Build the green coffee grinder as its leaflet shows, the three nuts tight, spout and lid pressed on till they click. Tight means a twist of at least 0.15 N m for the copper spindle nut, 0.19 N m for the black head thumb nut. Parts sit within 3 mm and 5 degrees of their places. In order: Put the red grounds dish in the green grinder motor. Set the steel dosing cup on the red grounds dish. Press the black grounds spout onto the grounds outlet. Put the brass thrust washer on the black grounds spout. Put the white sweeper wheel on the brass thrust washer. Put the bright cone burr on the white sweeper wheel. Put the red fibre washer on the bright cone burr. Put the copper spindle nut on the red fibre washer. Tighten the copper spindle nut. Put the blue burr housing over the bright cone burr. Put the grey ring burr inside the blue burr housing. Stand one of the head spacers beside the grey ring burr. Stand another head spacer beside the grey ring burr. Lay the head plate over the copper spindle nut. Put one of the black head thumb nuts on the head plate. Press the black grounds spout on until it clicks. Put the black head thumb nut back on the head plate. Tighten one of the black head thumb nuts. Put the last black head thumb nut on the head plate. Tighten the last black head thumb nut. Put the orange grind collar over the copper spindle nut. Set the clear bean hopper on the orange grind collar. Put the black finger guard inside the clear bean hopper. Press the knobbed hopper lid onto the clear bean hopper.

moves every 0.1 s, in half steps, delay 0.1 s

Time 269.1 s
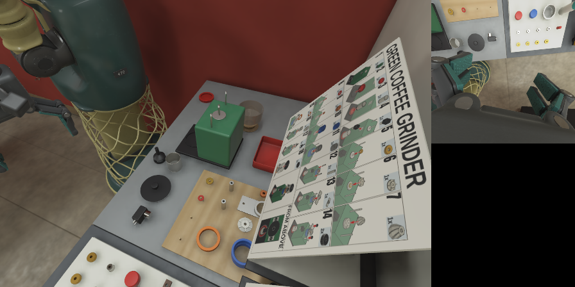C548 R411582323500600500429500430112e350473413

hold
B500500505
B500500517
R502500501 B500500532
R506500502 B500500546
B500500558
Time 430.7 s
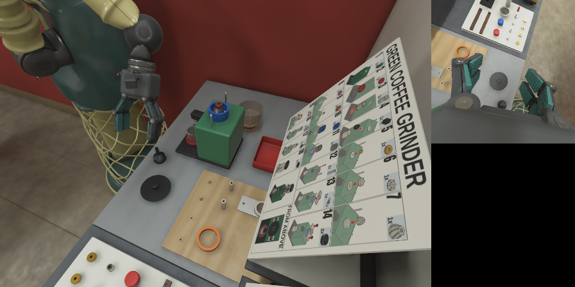C548 R437605352480583447407500536084e361478411

B500500457
B500500469
R503500503 B500500483
R506500502
hold
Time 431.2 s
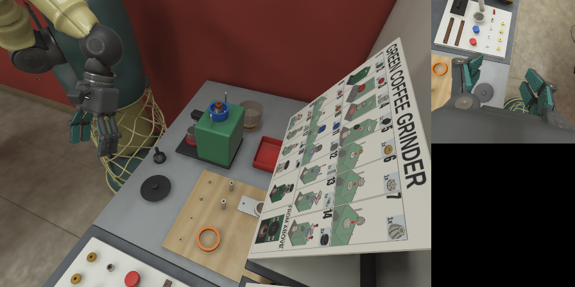C548 R419605344474583450412500547084e353478412

hold
hold
R516504493498494499500
R537510483497486500500
R561518472497478500500e536518478
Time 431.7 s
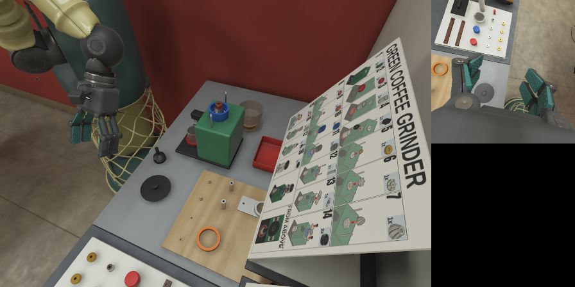C548 R422606343475582449410501544084e356479411

R578524463496472499487e544524471
R585528458493468499500e551528472
R591528457491468498500e552530473
R592528459493468497500e551532472
R592530459494466498500e549534470
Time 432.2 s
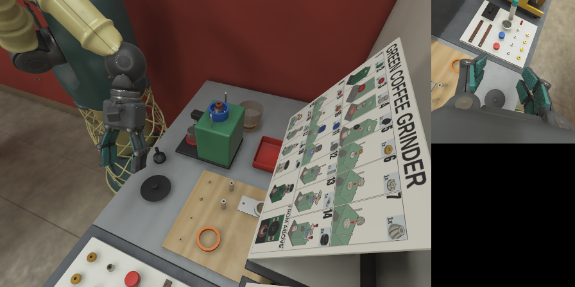C548 R444613332490580440402502519071e369487402

R592532459494468498500e551538472
R591534460494472498500e552540470
R591536463494474498500e552544470
R591536463494474498500e551546472
R591538463493472497500e549550470
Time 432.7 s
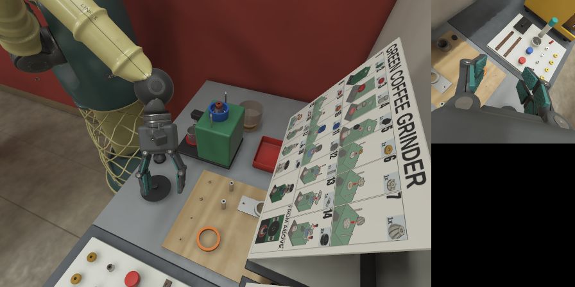C548 R468623321507577437400502492071e384499393

R591538463493472497500e549550470
R589540466494474498500
R590544467497476497500
R589546472497478497500
R590548474494478498500e550568476
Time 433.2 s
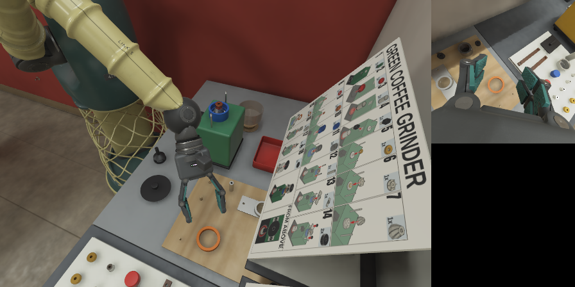C548 R493634311522574437405503469071e397515384

R587552478494476498500e547570476
R586556479494474498500e544572477
R585558481493472497500e543574478
R583560482493470497500
R579560484494468498500
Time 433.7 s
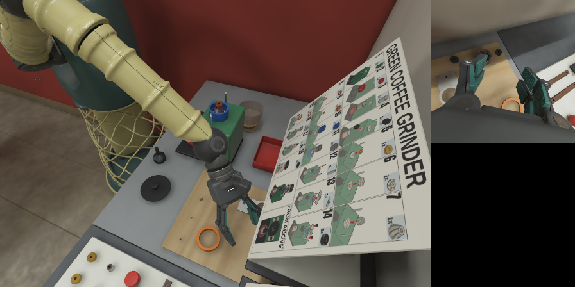C548 R516649305537571440414501448071e409536376

R574558485495470496500
R558548485495476496500
R542536485497484497500
R528522487497490497500
R517516488
